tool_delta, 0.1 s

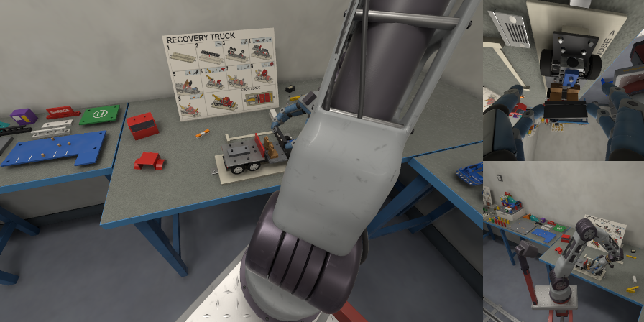R 130 380 454, -64 74 -21, 37 5 -93, 122, tips 18 -71 147, 18 68 147, -18 45 147, -18 -39 147. Base. Camera 1271, 0 73 68, 100 0 0

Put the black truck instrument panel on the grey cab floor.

R522504515498495506499t500500500i500500500m500493500r500508499 B500500500
